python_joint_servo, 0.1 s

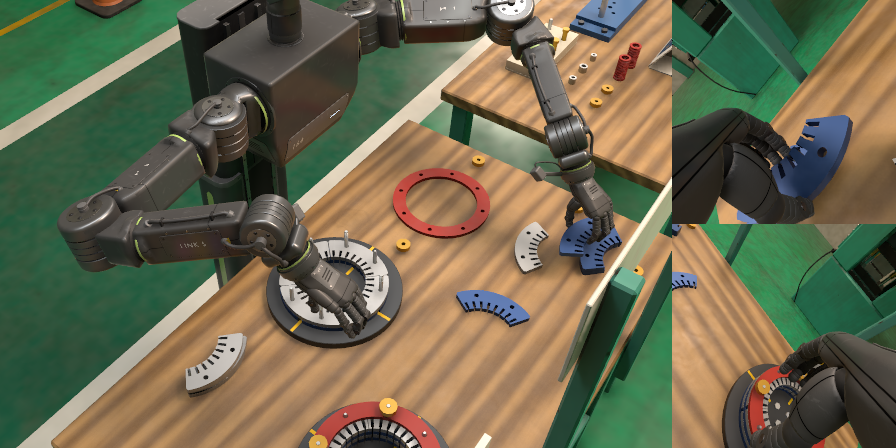R joints 88 89 -70 118 90 -69 14, 452 -360 237, 0 0 -100, 96 29 0, 58, tips 13 4 105, 17 75 105, 4 75 106, -11 75 102, -23 77 91. L joints 100 40 -120 84 74 -37 44, 642 196 72, 0 0 -100, -97 24 0, 41, tips 13 -11 105, 18 -64 105, 3 -64 105, -10 -67 102, -23 -59 92. Torso joints 713. Base. Camera 884 -911 1172, -43 54 -72, 79 61 -1
right.servo_j([1.529, 1.555, -1.217, 2.063, 1.572, -1.211, 0.237])
right.gripper.move(0.058)
right.move_thumb(0.013, 0.004, 0.105)
right.move_index(0.017, 0.075, 0.105)
right.move_middle(0.004, 0.075, 0.106)
right.move_ring(-0.011, 0.075, 0.102)
right.move_little(-0.023, 0.077, 0.091)
left.servo_j([1.753, 0.692, -2.092, 1.473, 1.288, -0.645, 0.767])
left.gripper.move(0.041)
left.move_thumb(0.013, -0.011, 0.105)
left.move_index(0.018, -0.064, 0.105)
left.move_middle(0.003, -0.064, 0.105)
left.move_ring(-0.010, -0.067, 0.102)
left.move_little(-0.023, -0.059, 0.092)
torso.move(0.713)
base.move(0.000, 0.000, 0.000)

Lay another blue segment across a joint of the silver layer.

right.servo_j([1.527, 1.555, -1.219, 2.063, 1.570, -1.207, 0.238])
right.move_little(-0.024, 0.076, 0.092)
left.servo_j([1.823, 0.733, -2.037, 1.646, 1.516, -0.642, 0.356])
left.gripper.move(0.026)
left.move_thumb(0.015, -0.039, 0.099)
left.move_index(0.017, -0.047, 0.101)
left.move_middle(0.003, -0.054, 0.103)
left.move_ring(-0.010, -0.065, 0.102)
torso.move(0.714)
